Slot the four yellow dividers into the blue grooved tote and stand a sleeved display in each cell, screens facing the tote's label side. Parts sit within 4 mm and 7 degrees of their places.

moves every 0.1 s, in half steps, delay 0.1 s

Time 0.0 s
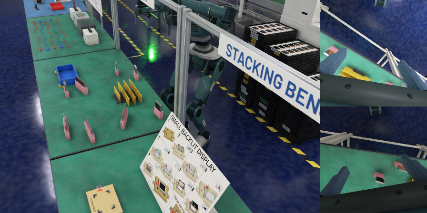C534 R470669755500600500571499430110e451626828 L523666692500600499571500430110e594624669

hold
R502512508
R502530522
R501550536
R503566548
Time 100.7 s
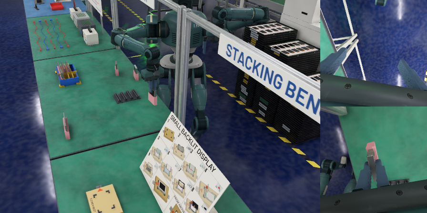C534 R487701595500600499413500451011e436648656 L575666633500600499600500503110e640624668

R415474554502502500500e431496563
R413484556e436502566
R411492556e437506574
R411496556500502500500
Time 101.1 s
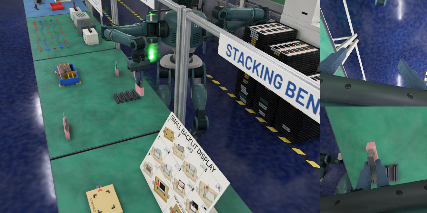C534 R468696607500600499412500452011e420649671 L575666633500600499600500503110e640624668

R411500556
R411500556502502502500
R411500556502502502500
R411500556
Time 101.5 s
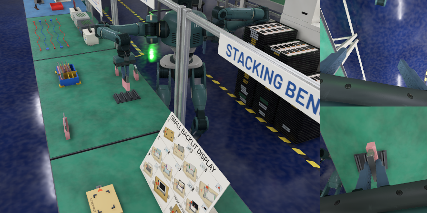C534 R447696620500600500412500453011e410653688 L575666633500600499600500503110e640624668

R411500556500502500500
R411500554500504500500
R411500554
R413500556
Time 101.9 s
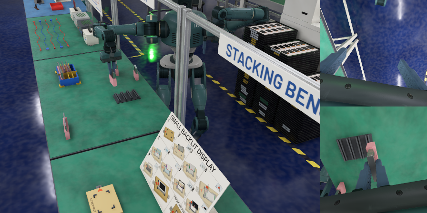C534 R427696632501600499411500455011e405659705 L575666633500600499600500503110e640624668

R413500556502502502500
R411498556
R411500556500502500500
R411500556500502500500
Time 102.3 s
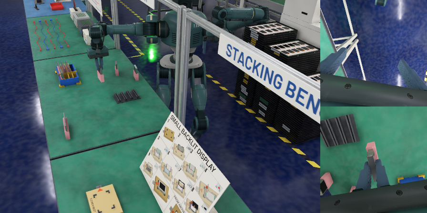C534 R407696644500600500410500456011e404663719 L575666633500600499600500503110e640624668

R411500556e504518542
R413500554500502502500e504518532
R411500554500504500500e503512526
R411500556e503498524
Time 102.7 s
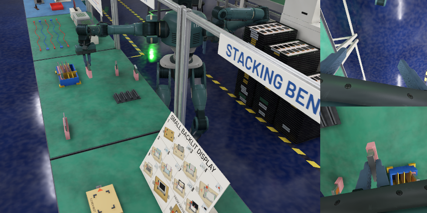C534 R387696656500600500410500457011e405666727 L575666633500600499600500503110e640624668

R411498556502502502500e502486520
R411498556500502502500
R411500556
R411500554500502502500
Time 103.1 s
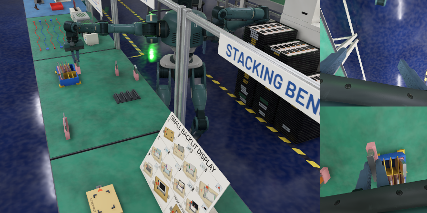C534 R367696669501600500409501458011e405664731 L575666633500600499600500503110e640624668

R414504550
R420510547500502502500
R441530534
R467548519
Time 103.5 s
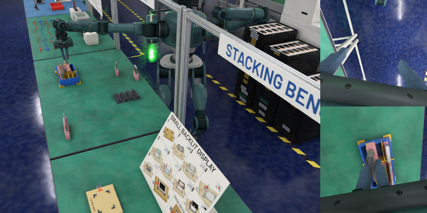C534 R349698680501600500408501460011e405663727 L575666633500600499600500503110e640624668

R487550507
R496542501500500500500e503512504
R500524498e500508500
hold
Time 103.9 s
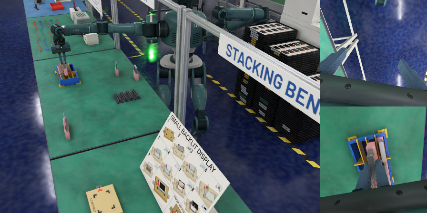C534 R346708682500600500408500460011e405664728 L575666633500600499600500503110e640624668

hold
hold
hold
R502502500
R502506500
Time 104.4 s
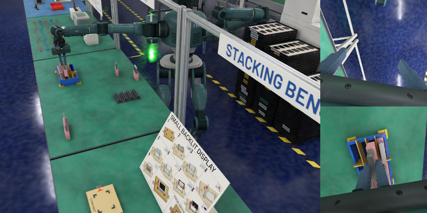C534 R346709682500600500408500460011e405664728 L575666633500600499600500503110e640624668

R500508500
R500510500
R500510500
R500510500
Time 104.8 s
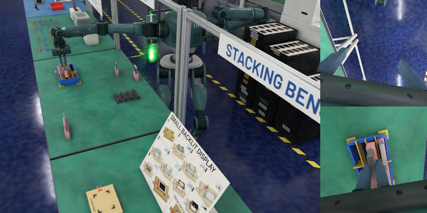C534 R346711682500600500408500460011e405664729 L575666633500600499600500503110e640624668

R500510500
R500512500
R500512500
R500510500
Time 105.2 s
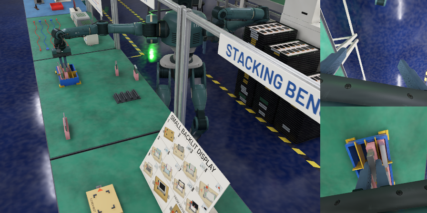C534 R346714682500600500408500460011e405664729 L575666633500600499600500503110e640624668

R502510500
R502510500
R500510502
R498510500
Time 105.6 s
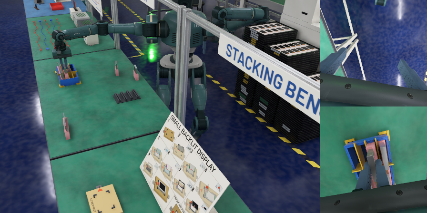C534 R346716682500600500408500460011e405664729 L575666633500600499600500503110e640624668

R500512500
R502512500
R500510500
R500510500
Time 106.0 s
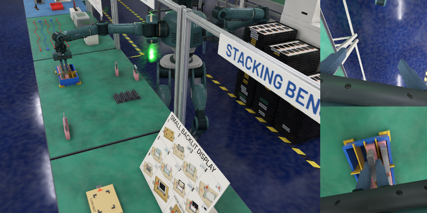C534 R346719682500600500408500460011e405665729 L575666633500600499600500503110e640624668

R500510500
R500510500
R500510500
R500510500
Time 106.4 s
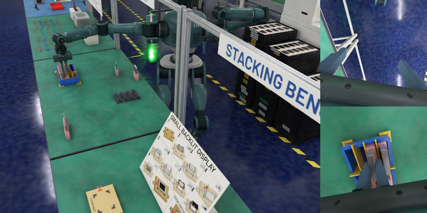C534 R346721682500600500408500460011e405665729 L575666633500600499600500503110e640624668

R500512500
R500512500498500500510
R500508500498500500505
hold
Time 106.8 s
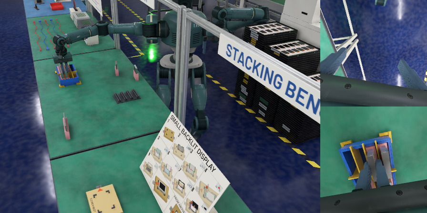C534 R346723682500600500408499460021e405665730 L575666633500600499600500503110e640624668

hold
hold
hold
R500476500
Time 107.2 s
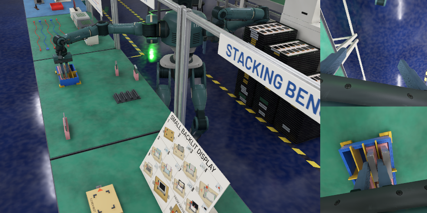C534 R346723682500600500408499460016e405665730 L575666633500600499600500503110e640624668

R499448496500502500500e499498496
R496424489500504502500e497498484
R489410478501504504520
R482418461499508506500
